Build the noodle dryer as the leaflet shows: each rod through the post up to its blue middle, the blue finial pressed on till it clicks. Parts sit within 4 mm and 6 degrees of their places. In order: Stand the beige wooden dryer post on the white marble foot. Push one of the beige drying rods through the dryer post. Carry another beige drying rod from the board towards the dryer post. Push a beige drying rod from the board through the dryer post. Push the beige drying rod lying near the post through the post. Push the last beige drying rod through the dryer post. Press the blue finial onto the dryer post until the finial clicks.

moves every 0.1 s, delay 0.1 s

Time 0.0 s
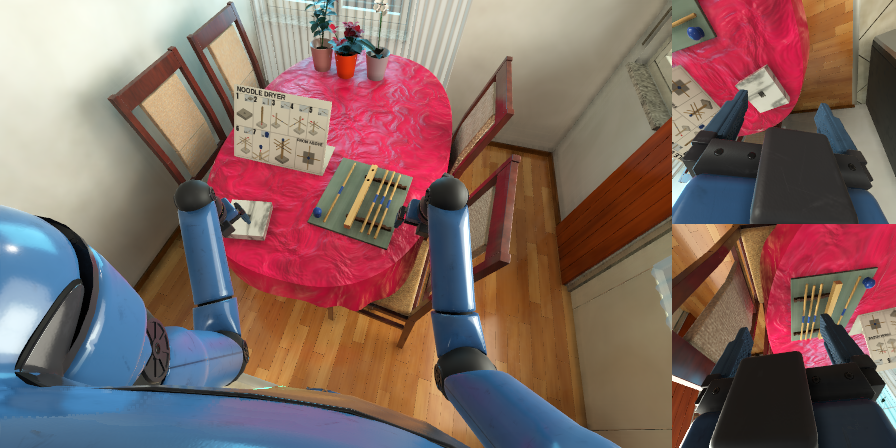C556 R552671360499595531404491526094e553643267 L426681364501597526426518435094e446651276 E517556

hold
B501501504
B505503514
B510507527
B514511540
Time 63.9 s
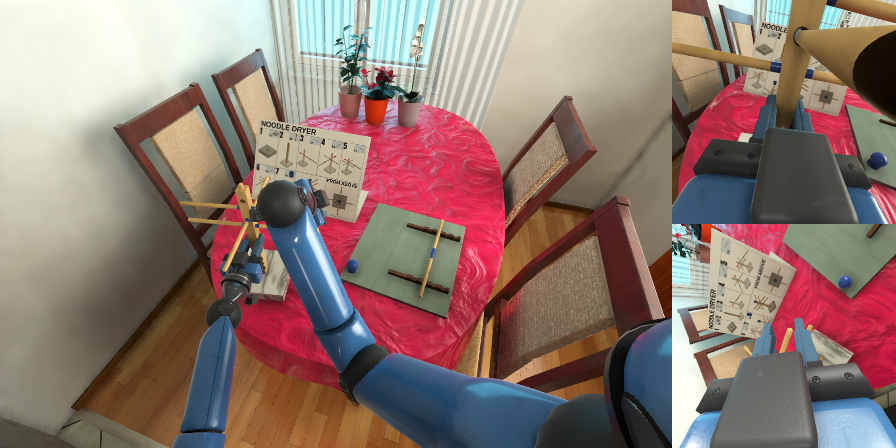C545 R495621382518568571543559432028e518640295 L445653390512498599599500488023e442653252 E486545

R554533510492489490500
R552536508491489491500
R551538506490489492500
R550539504489489493500
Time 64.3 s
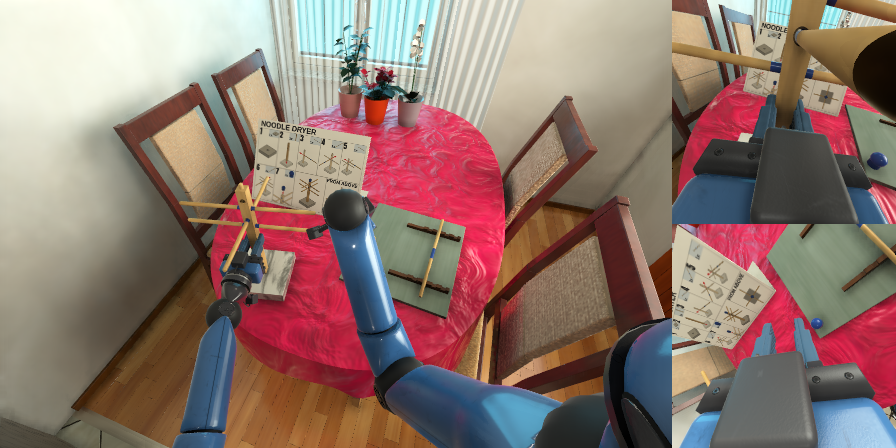C545 R522639386517576563564540435028e533647292 L445653390512498599599500488023e442653252 E486545

R550539502489489493500
R550538501489490493500
R550538500488490494500
R549540500488489494500
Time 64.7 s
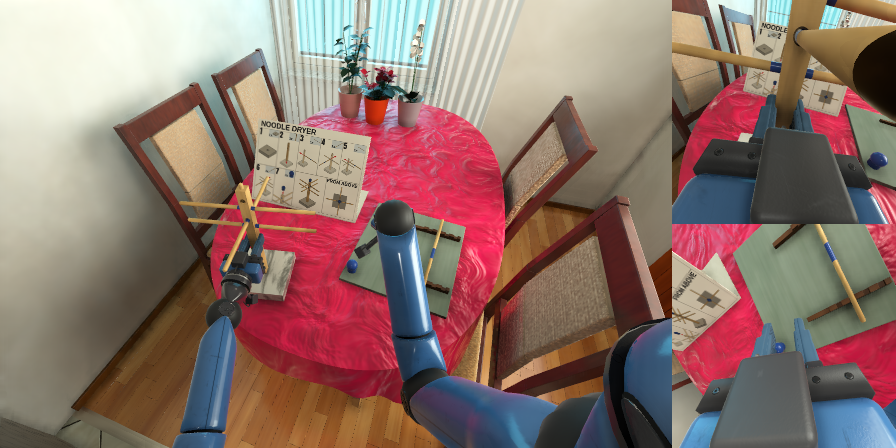C545 R541655387516583553576524440028e543649289 L445653390512498599599500488023e442653252 E486545

R548541500488488494500
R543542501487488494500
R537540501488489495500
R527531500491491496500
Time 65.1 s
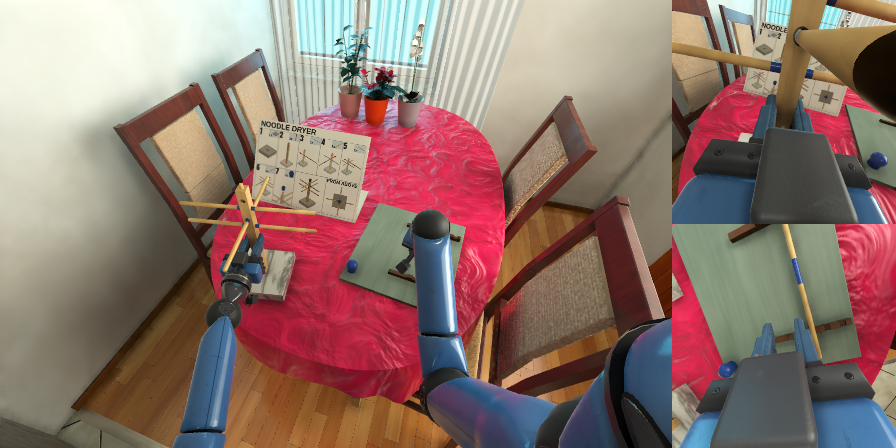C545 R562674388515591539588506452028e550649291 L445653390512498599599500488023e442653252 E486545

R518521500494494497500
R509510499497497499500
hold
hold
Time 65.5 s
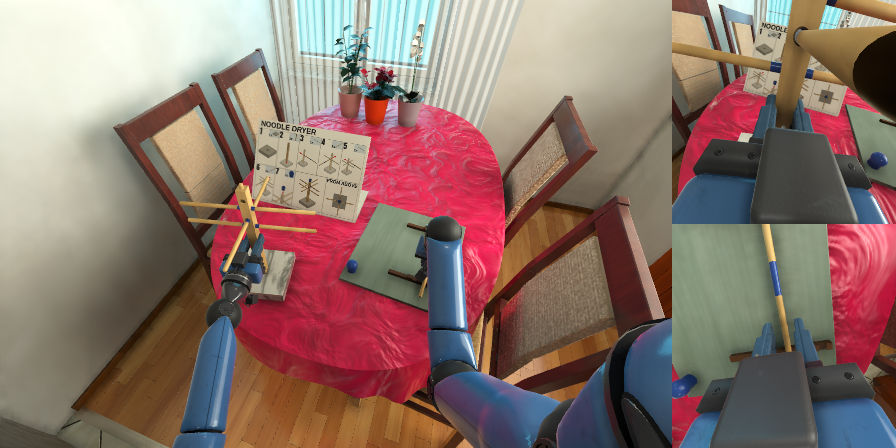C545 R569682388514594532591500459028e552648292 L445653390512498599599500488023e442653252 E486545

L499501500
hold
R500501501
R500509504
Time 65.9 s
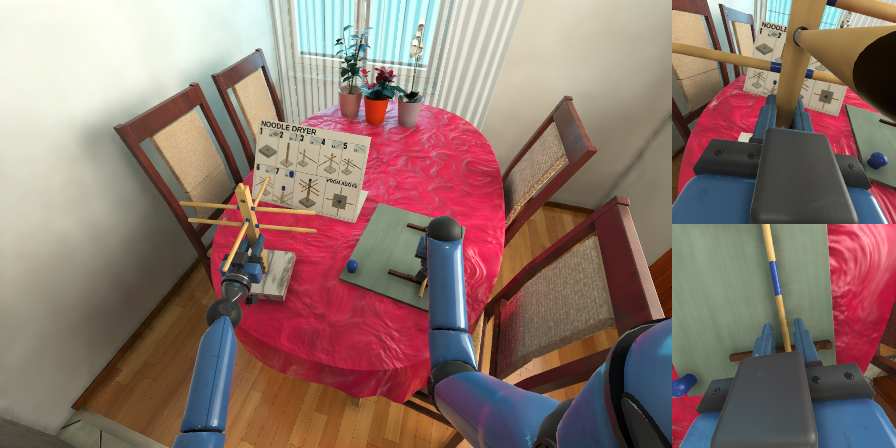C545 R568682388514594532591500459028e552648292 L445653391512498599599500488023e442653252 E486545

R501517507501500499500
R502519507
R502516506
R502509503
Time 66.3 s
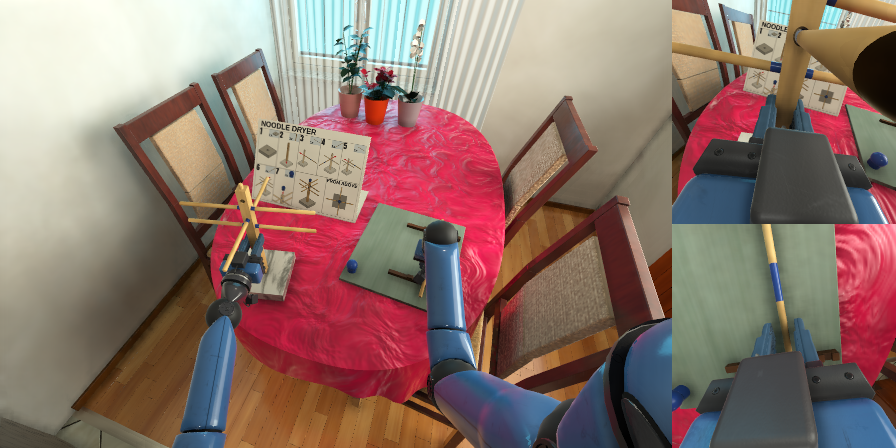C545 R569689391515593533591500459028e552647293 L445653391512498599599500488023e442653252 E486545

hold
hold
R500499499500500500472
hold
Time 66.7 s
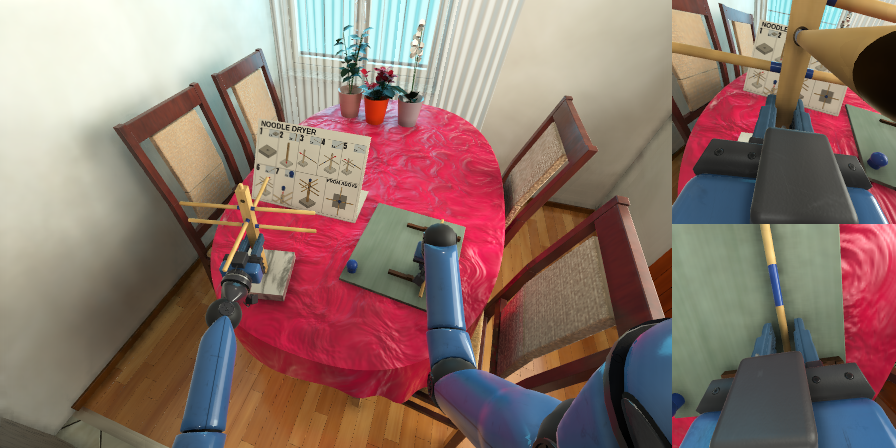C545 R569691391515593533591500459028e552647293 L445654391512498599599500488023e442653252 E486545

hold
hold
hold
hold
hold
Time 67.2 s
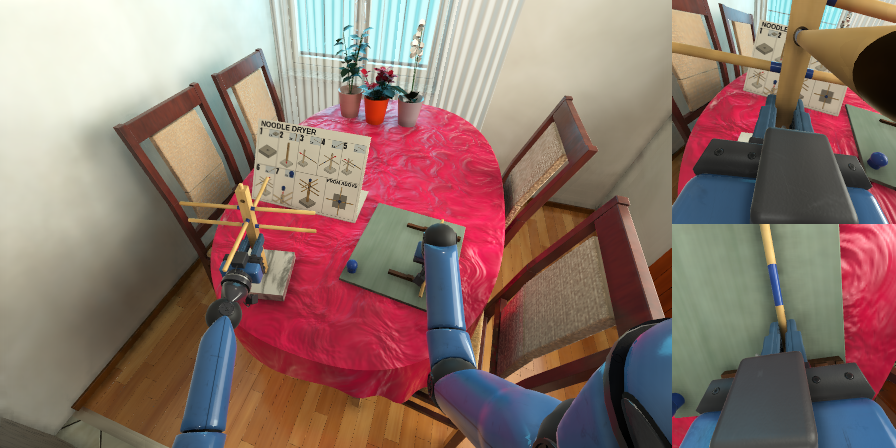C545 R569691391515593533591500459009e552647293 L445654391512498599599500488023e442653252 E486545

hold
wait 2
R500487500
R499472500
R495461498501500501500
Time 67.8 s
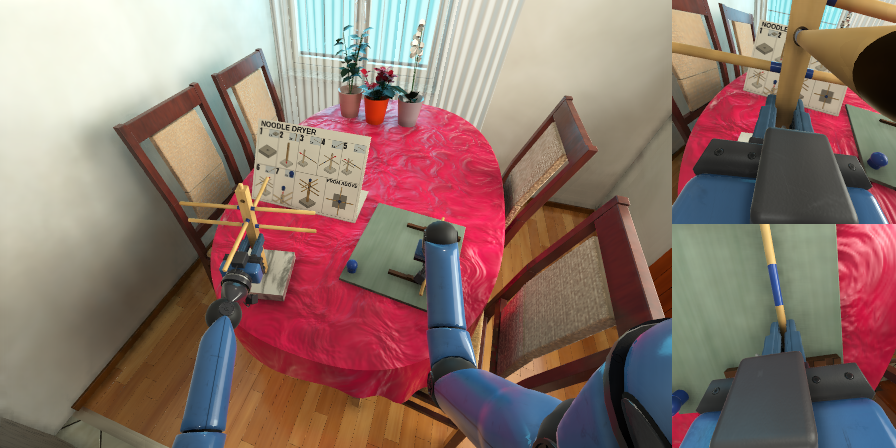C545 R569685391515593533591500459008e552647294 L445654391512498599599500488023e442653252 E486545

R489455496502500502500
R477452492504499504500
R464453488506498506500
R454458484506497507500
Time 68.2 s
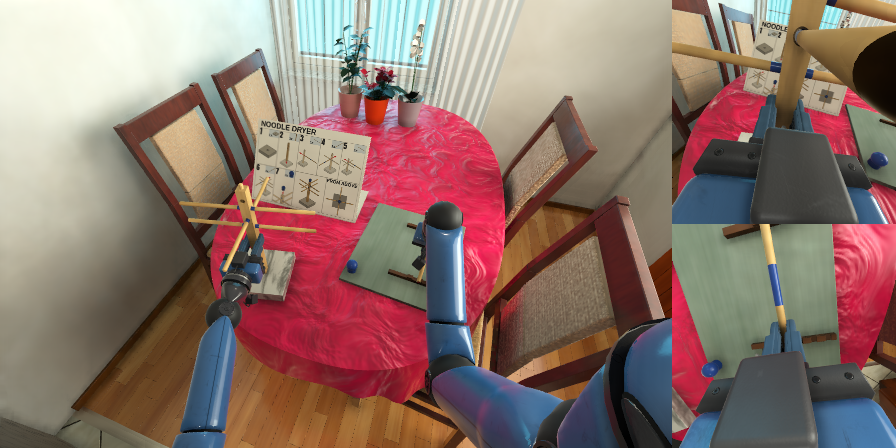C545 R559664388509591540592508461008e550647294 L445654391512498599599500488023e442653252 E486545

R449463481506497508500
R446468479507496509500
R444471478507496509500
R443474477506496509500
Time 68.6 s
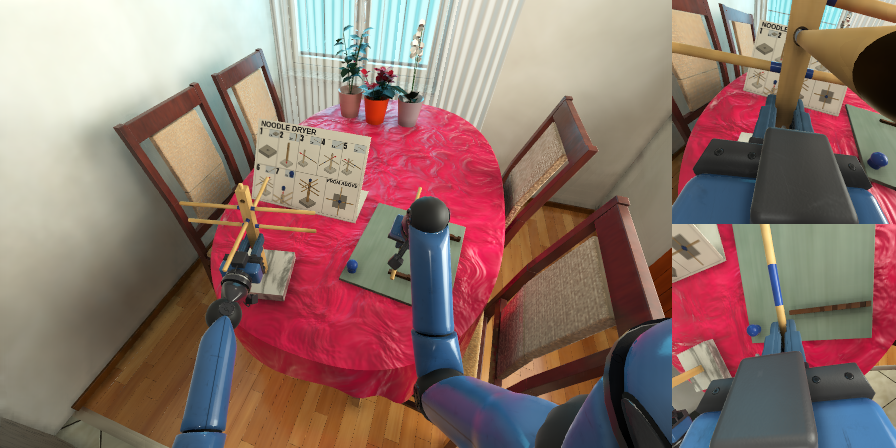C545 R536650379496587549592523467008e544649289 L445653391512498599599500488023e442653252 E486545

R443474476506495509500
R443474474507495509500
R443473474507495509500
R445472473507495508500
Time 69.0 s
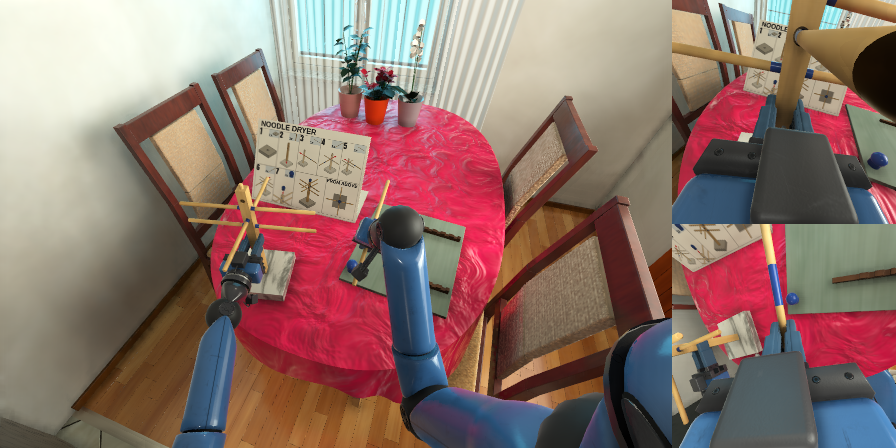C545 R511638368481580557590537476008e538651284 L445653391512498599599500488023e442653252 E486545

R446473472507495508500
R446475469506495508500
R446477467504495508500
R446480464503495509500
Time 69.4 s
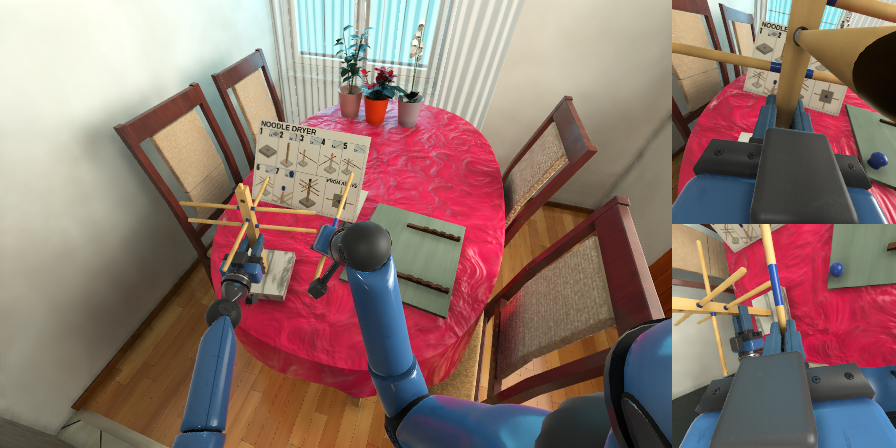C545 R487627355469572562586549487008e529651281 L445653391512498599599500488023e442653252 E486545

R447484461501494509500
R448488459499494509500
R449491457497494508500
R449494456495494508500
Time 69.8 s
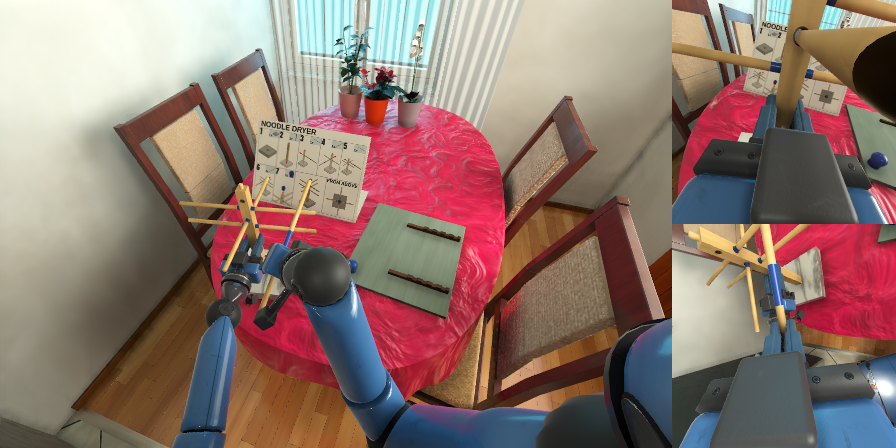C545 R464621337455567558580560493008e521650275 L445653391512498599599500488023e442653252 E486545

R449496458493494507500
R448497468492494505500
R450498482491494503500
R463499500493496501500
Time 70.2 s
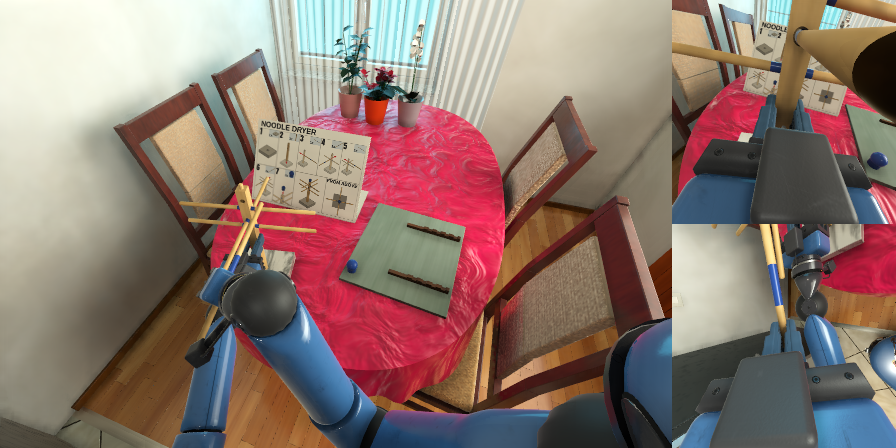C545 R439620323445570545576565492008e510646274 L445653391512498599599500488023e442653252 E486545

R479499513496498500500
R492499512498500500500
hold
hold
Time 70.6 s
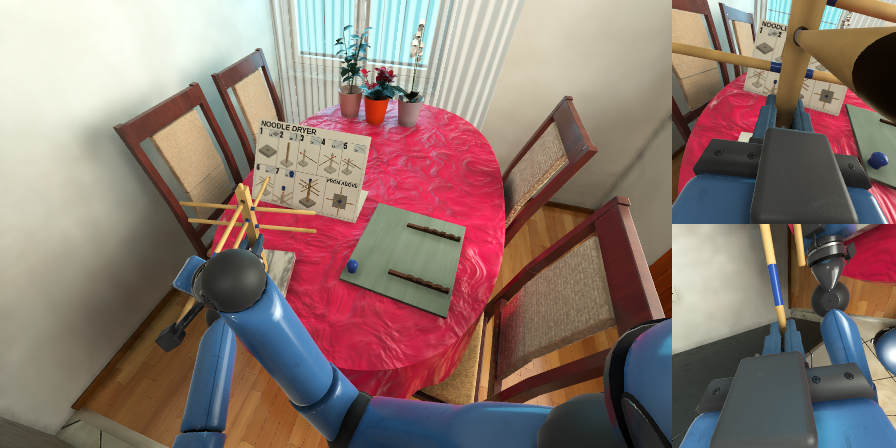C545 R436620326445572542576564490008e506643277 L445654390512498599599500488023e442653252 E486545

R500499499
hold
hold
R500500500
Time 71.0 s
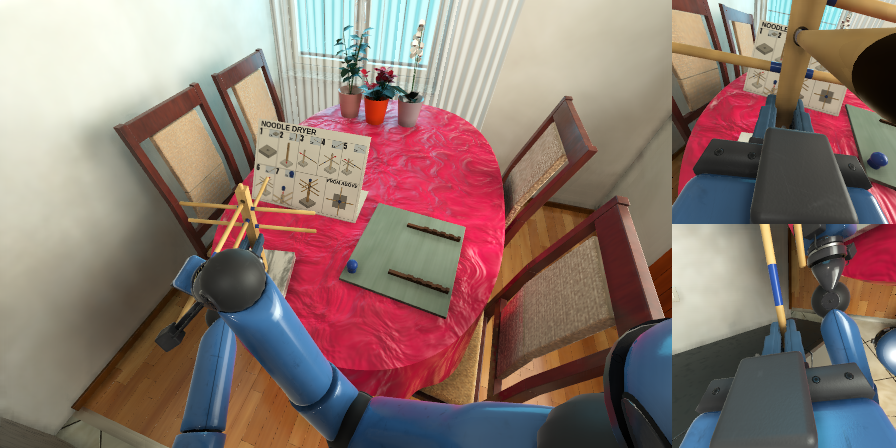C545 R436619326445572543576564490008e506643278 L445654391512498599599500488023e442653252 E486545

R500500500
R500500500
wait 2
R501500504500499500500
R501501509
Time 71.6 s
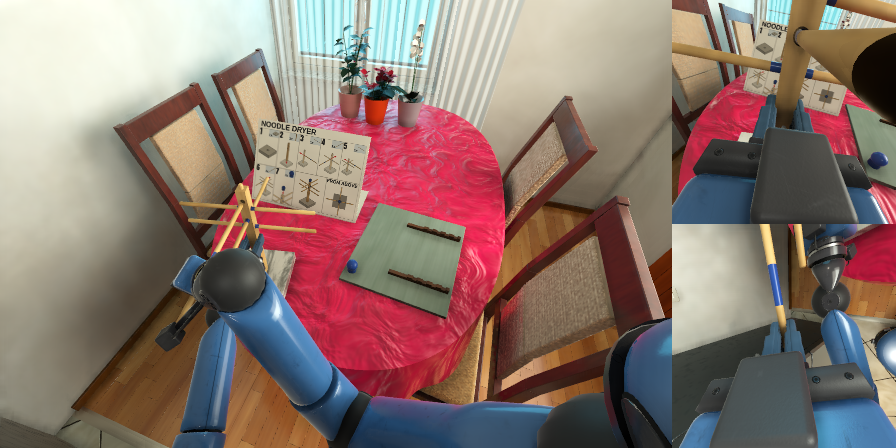C545 R436620327445572542576564490008e507643278 L445654391512498599599500488023e442653252 E486545

R501500511
R501500511
R502500511
R502499512
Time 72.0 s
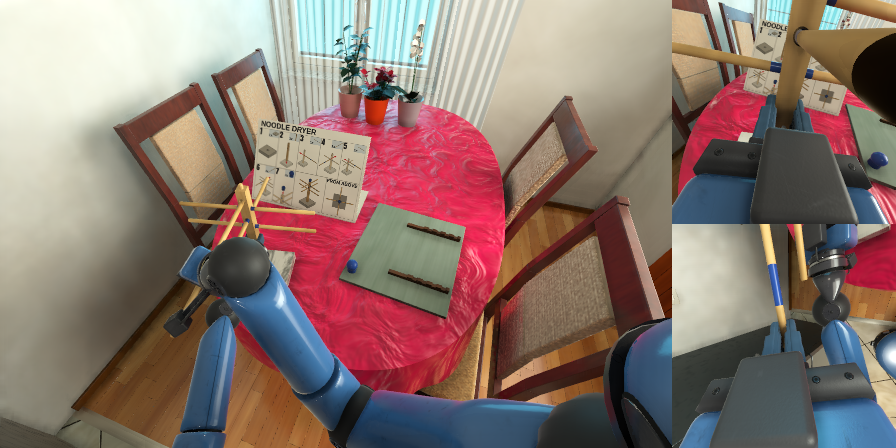C545 R436620333445572542576564491008e507642281 L445654391512498599599500488023e442653252 E486545

R502499518
R503500525
R504500531
R505500536
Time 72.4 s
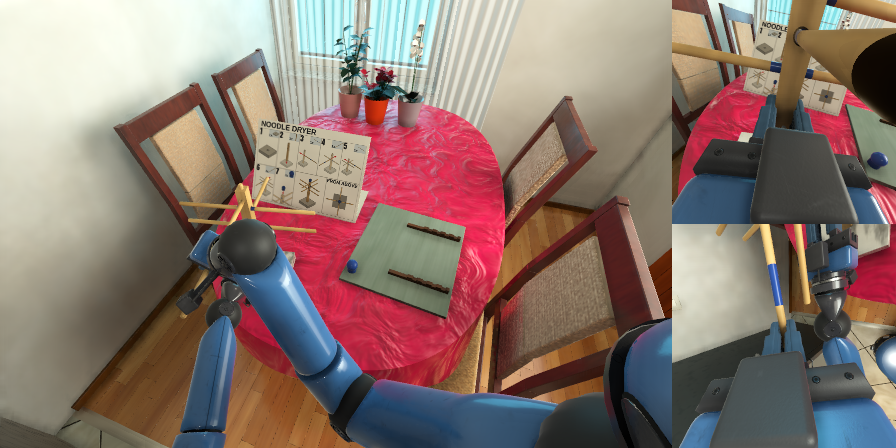C545 R437620344445572542576564491008e508640286 L445654391512498599599500488023e442653252 E486545

R505500538
R505500538
R505499538
R504499537
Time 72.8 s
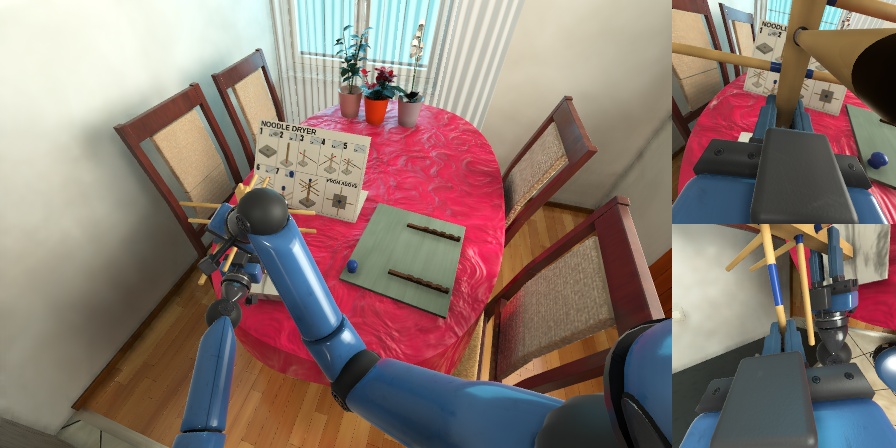C545 R439620361445572542576564490008e509636295 L445654391512498599599500488023e442653252 E486545

R504500532
R504500526
R503499519
R502499514
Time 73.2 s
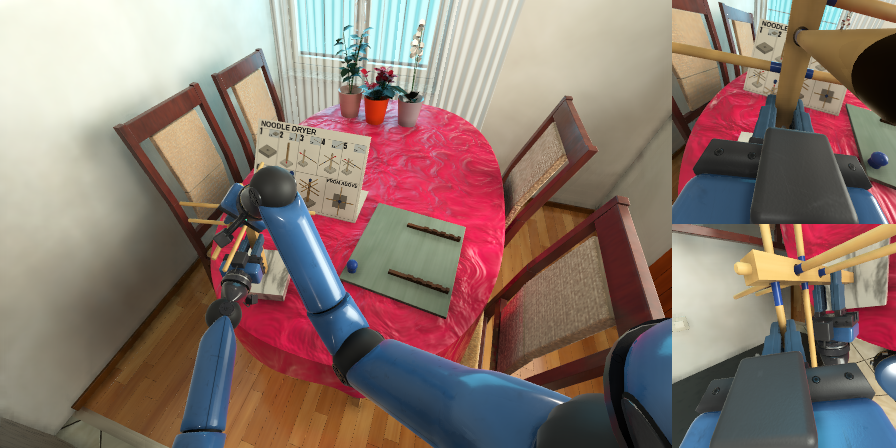C545 R441621373444572542576564491008e510632302 L445654390512498599599500488023e442653252 E486545

R501499507
hold
hold
hold
hold
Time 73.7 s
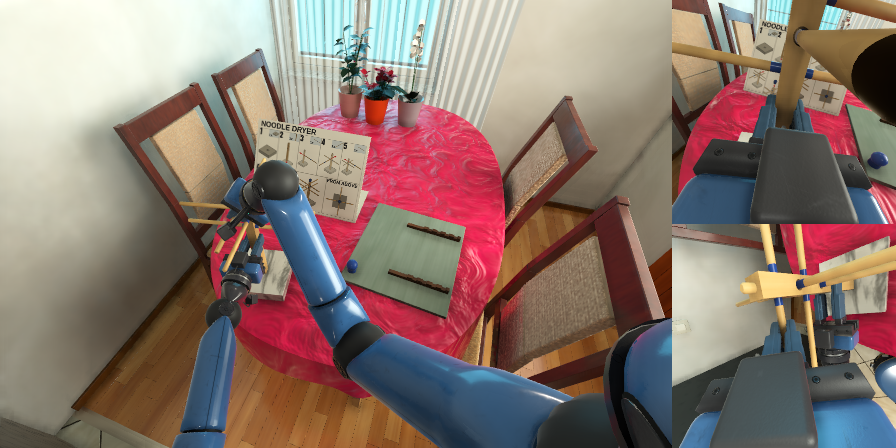C545 R441621375444572542576564491008e510631303 L445654391512498599599500488023e442653252 E486545

hold
R500500499500500500516
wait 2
R500499500
hold
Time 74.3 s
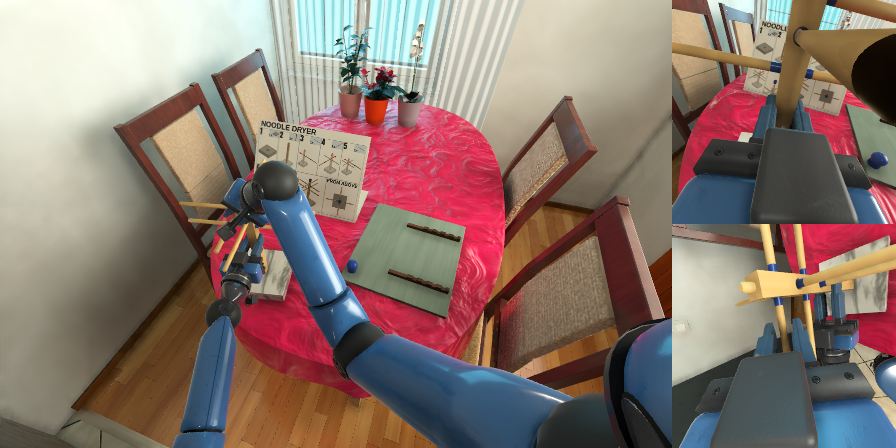C545 R441621375444572542576564491024e510631303 L445654391512498599599500488023e442653252 E486545

hold
R504495497
R510487492
R521485488501499498528
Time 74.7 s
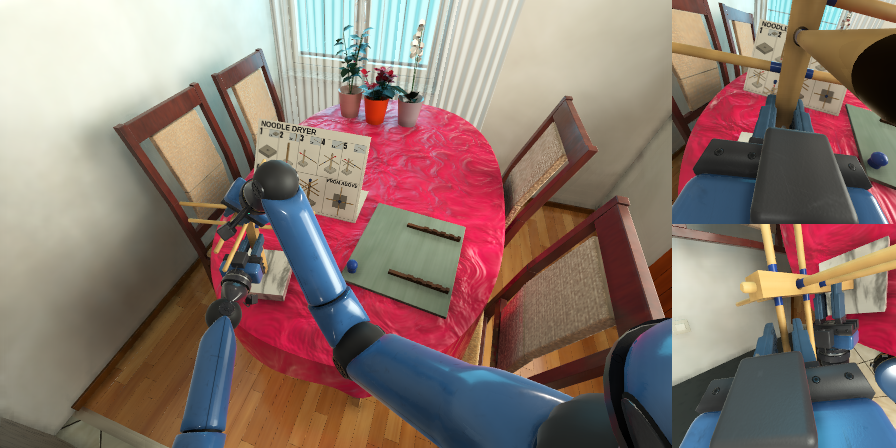C545 R442619374444572542576564491024e510631303 L445654391512498599599500488023e442653252 E486545

R534490488504497494500
R541504491505495490500
R543521496505495488500
R541533500504496488500
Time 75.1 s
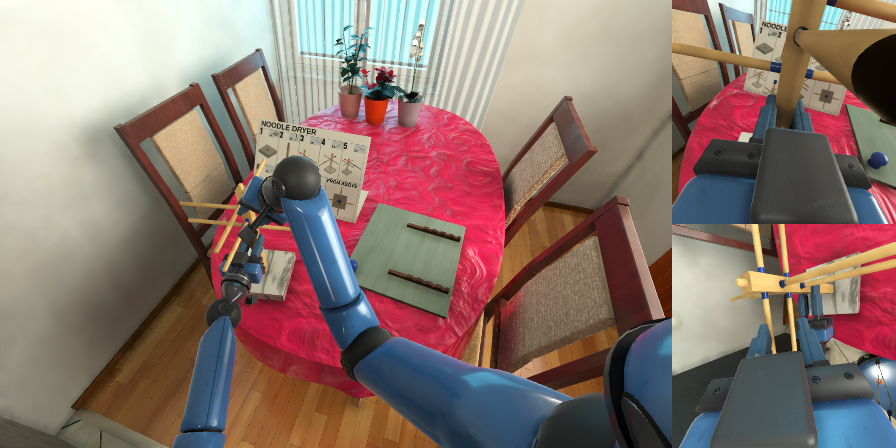C545 R457618370450575544583556498052e516636301 L445654391512498599599500488023e442653252 E486545

R538539502502497488500
R535540503502497489500
R535540504502497489500
R536540505502497489500
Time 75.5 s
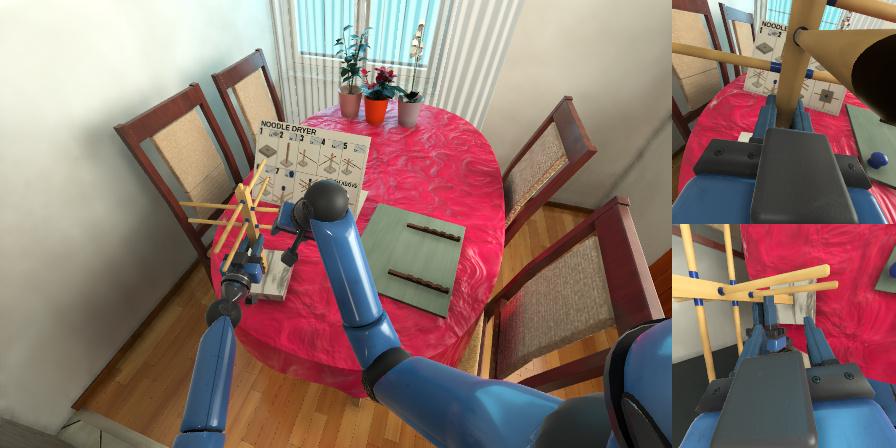C545 R474635371461581545591541505052e526644294 L445654391512498599599500488023e442653252 E486545

R537538507503496489500
R537537509503497489500
R537536510503498489500
R536536512503498489500
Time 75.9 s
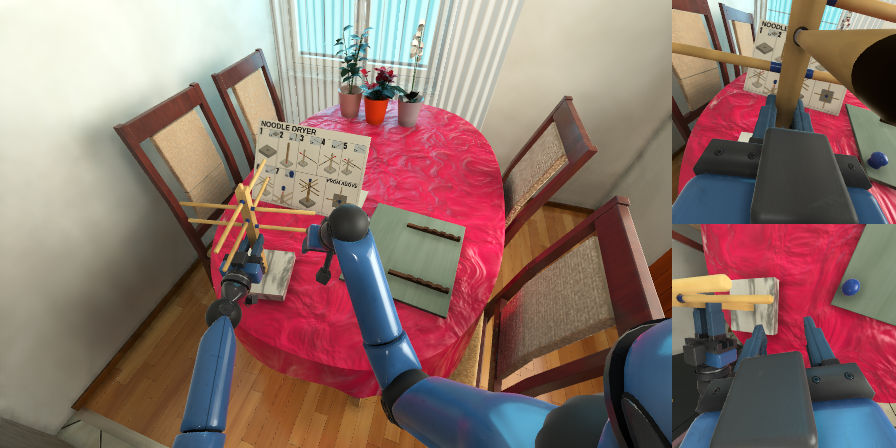C545 R490653375472584546596525511052e533649287 L445654391512498599599500488023e442653252 E486545

R535537514504497490500
R532537516504497490500
R529537517503497490500
R524532516503498492500
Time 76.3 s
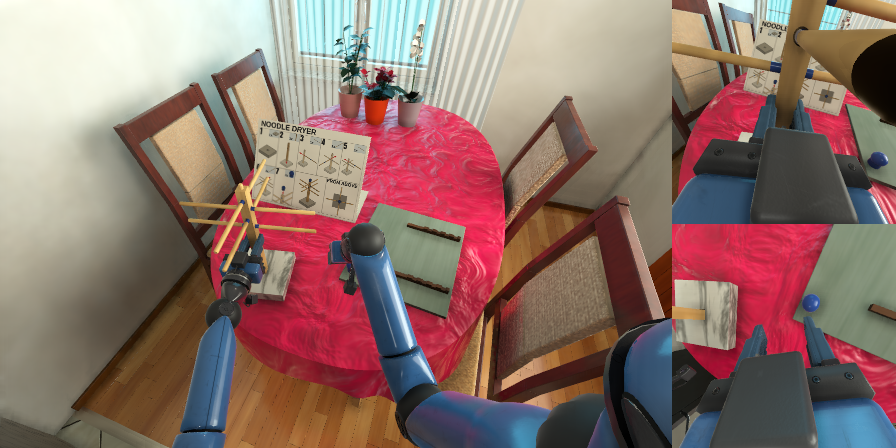C545 R505669382484585549598509517052e538651283 L445654391512498599599500488023e442653252 E486545

R517524513503498494500
R510514508502499496500
R503505502501500498500
R500500500
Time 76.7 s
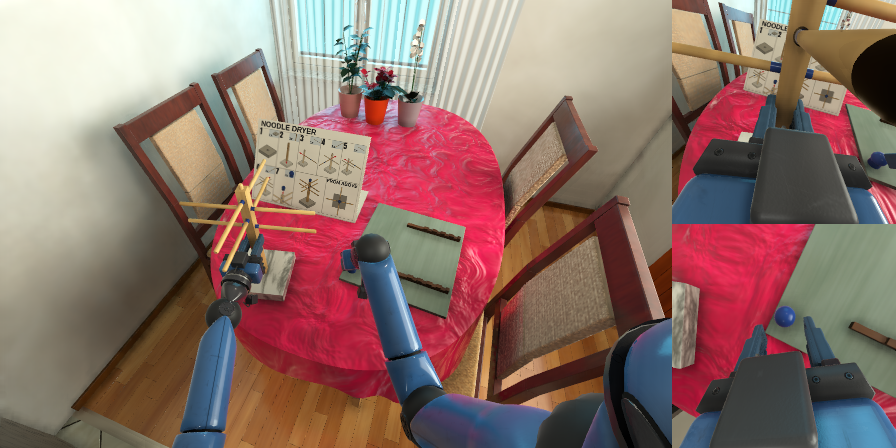C545 R512679387489585552598501519052e539652282 L445654391512498599599500488023e442653252 E486545

hold
hold
R499506504
R498512508
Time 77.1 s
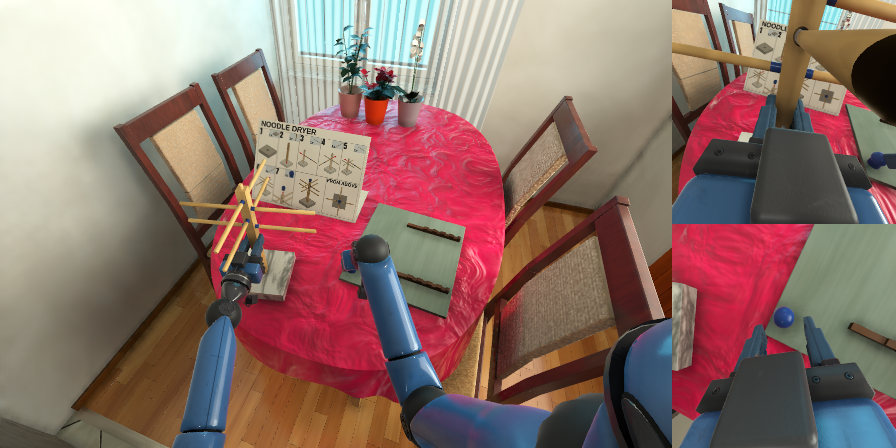C545 R512679387490585552598500519052e539651283 L445654391512498599599500488023e442653252 E486545

R498514509
R498513509
R498513508
R498511507
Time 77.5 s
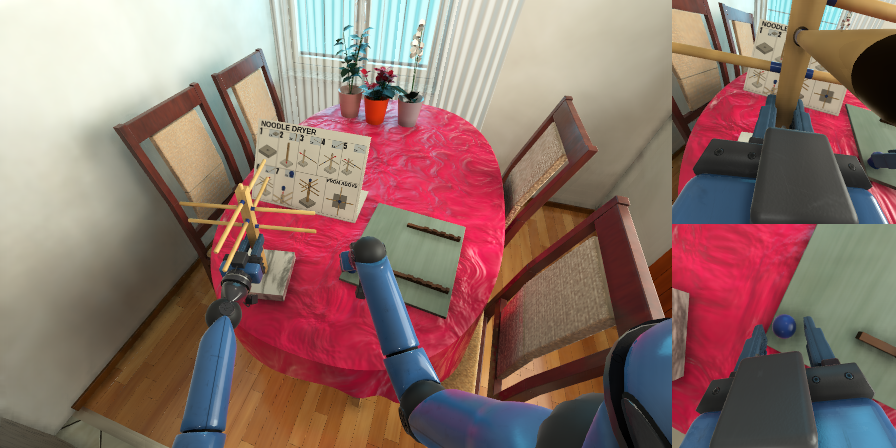C545 R511686391490585552598500519052e538650285 L445654391512498599599500488023e442653252 E486545

R499506504
hold
hold
R500499499500500500460
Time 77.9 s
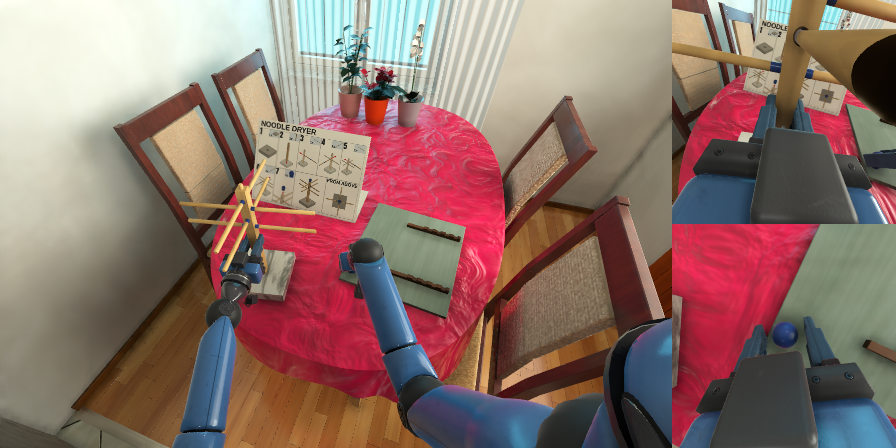C545 R510688393490585552598500519052e538650286 L445654391512498599599500488023e442653252 E486545

R500499499500500500460
R500499500500500500460
hold
hold
R500500499501500500460
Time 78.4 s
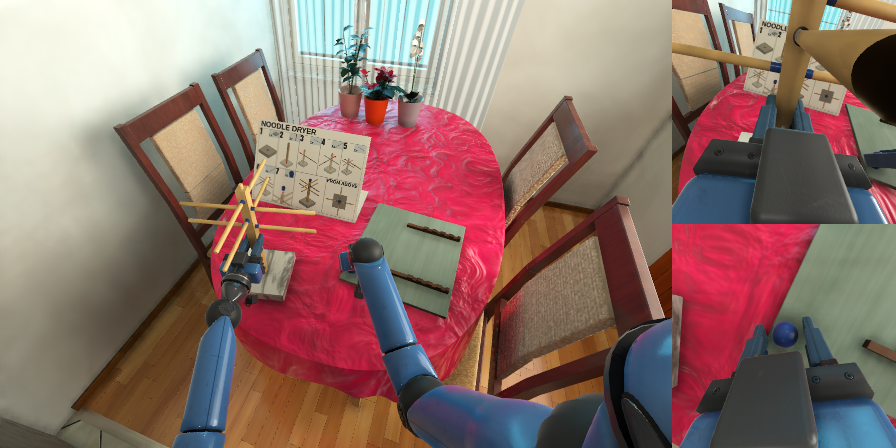C545 R510688393490585552598500519035e538650286 L445654391512498599599500488023e442653252 E486545

R500500499501500500490
R500500499500500500490
R500500500500500500490
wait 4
R500487500
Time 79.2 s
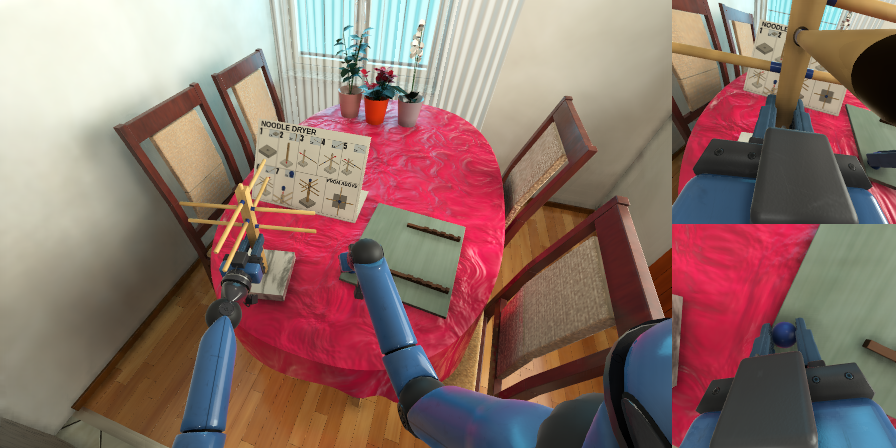C545 R510688393490584552598500519032e538650286 L445654391512498599599500488023e442653252 E486545

R500472500500499500500
R499457503499498501500
R497447505499498503500
R494440507500496503500
